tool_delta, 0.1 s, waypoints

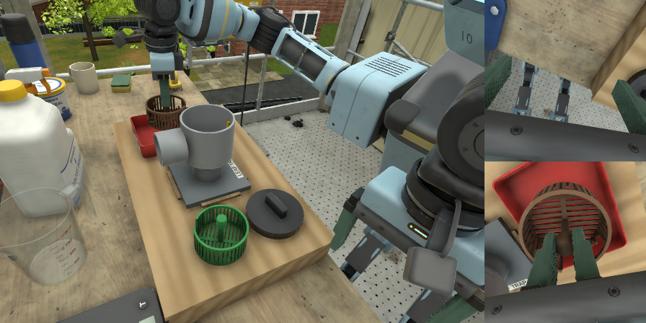R -159 342 620, -1 100 -1, -25 0 97, 17. L 187 296 161, 0 100 0, -64 0 77, 110. Base. Camera 530, 5 65 76, 100 -8 0

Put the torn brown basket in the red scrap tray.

R499501519500500500483 L500500500 B500500500
